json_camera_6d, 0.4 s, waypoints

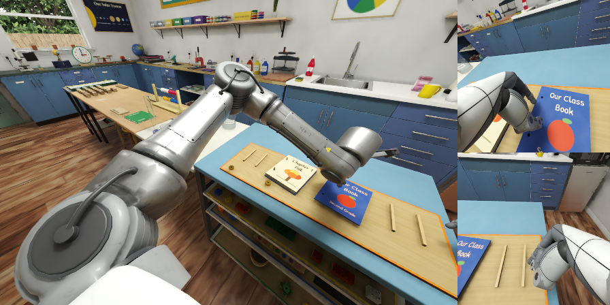R 604 199 409, -41 53 74, 82 -15 55, 0, tips 22 48 87, 19 50 134, 6 47 81, -11 36 72. L 397 97 562, 28 84 47, -9 51 -86, 18, tips 14 -25 134, 17 -73 135, 7 -47 80, -11 -43 71. Base. Camera 488, 0 -80 -59
{"right": {"position": [0.604, 0.199, 0.409], "rotation": [-0.405, -0.836, 0.372, 0.818, -0.150, 0.555], "gripper": 0.000, "thumb": [0.022, 0.048, 0.087], "index": [0.019, 0.050, 0.134], "middle": [0.006, 0.047, 0.081], "ring": [-0.011, 0.036, 0.072]}, "left": {"position": [0.397, 0.097, 0.562], "rotation": [0.956, -0.197, -0.220, -0.092, 0.509, -0.856], "gripper": 0.018, "thumb": [0.014, -0.025, 0.134], "index": [0.017, -0.073, 0.135], "middle": [0.007, -0.047, 0.080], "ring": [-0.011, -0.043, 0.071]}, "base": [0.000, 0.000, 0.000]}

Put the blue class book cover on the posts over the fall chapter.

{"right": {"position": [0.587, 0.193, 0.420], "rotation": [-0.384, -0.841, 0.382, 0.835, -0.139, 0.532], "gripper": 0.000, "thumb": [0.023, 0.048, 0.086], "index": [0.019, 0.051, 0.134], "middle": [0.006, 0.047, 0.081], "ring": [-0.011, 0.036, 0.072]}, "left": {"position": [0.385, 0.089, 0.572], "rotation": [0.861, -0.128, -0.493, -0.379, 0.484, -0.788], "gripper": 0.019, "thumb": [0.015, -0.026, 0.135], "index": [0.016, -0.075, 0.136], "middle": [0.006, -0.047, 0.080], "ring": [-0.010, -0.043, 0.072]}, "base": [0.000, 0.000, 0.000]}
